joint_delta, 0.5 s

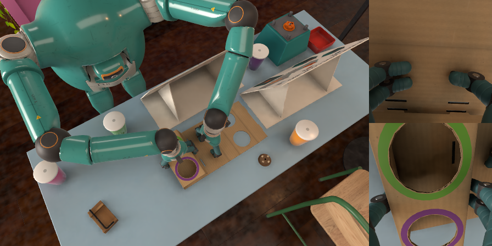R joints 108 27 -78 75 90 -74 -21, 525 85 802, -1 19 -98, -3 98 19, 96, tips 0 -57 146, 12 56 147, -12 56 147. L joints 127 60 -125 98 -71 47 54, 523 208 763, 0 -4 -100, 100 5 0, 45, tips 0 32 130, 12 -31 130, -12 -30 131. Torso joints 394. Base. Camera 786 -31 1706, -38 20 -90, 48 88 -1

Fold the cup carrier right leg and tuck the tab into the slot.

R516466485458499468494484t500507500i500496500m500496500 L490498497499494486502505t500503501i500494505m500500500 B500500500
